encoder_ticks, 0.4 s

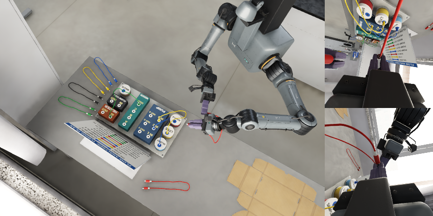R joints 38 -11 -45 101 -10 -43 -64, 529 255 1033, 64 77 0, 0 0 100, 4. L joints 122 67 -108 101 -42 18 -86, 618 282 1025, 60 -56 -57, 68 73 0, 11. Torso joints 216. Base. Camera 1024 611 2249, -23 -35 -91, -88 47 4
2483,1922,1531,3197,1938,1554,1325,4,3433,2812,816,3193,1575,2251,1075,11,216,0,0,2048

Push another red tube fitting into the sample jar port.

2496,1918,1536,3197,1927,1544,1337,0,3452,2804,825,3188,1553,2262,1086,0,216,0,0,2048
